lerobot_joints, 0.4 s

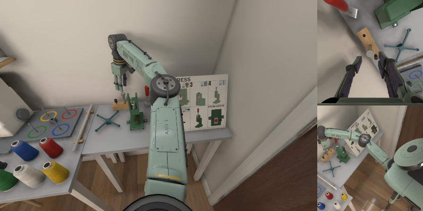R joints 10 101 -84 49 98 -95 -26, 886 206 174, 6 13 -99, -92 39 -1, 44. Torso joints 606. Base. Camera 240 -1 583, 75 -1 -66, -1 -100 0
{"j1.pos": 9.7, "j2.pos": 101.3, "j3.pos": -83.7, "j4.pos": 48.6, "j5.pos": 97.9, "j6.pos": -94.7, "j7.pos": -26.2, "grip.pos": 37, "t1.pos": 605.9, "forward.pos": 0.0, "left.pos": 0.0, "turn_left.pos": 0.0}

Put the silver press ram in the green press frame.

{"j1.pos": 10.1, "j2.pos": 99.3, "j3.pos": -85.8, "j4.pos": 50.4, "j5.pos": 97.7, "j6.pos": -91.6, "j7.pos": -25.4, "grip.pos": 37, "t1.pos": 605.7, "forward.pos": -0.1, "left.pos": 0.2, "turn_left.pos": 0.0}
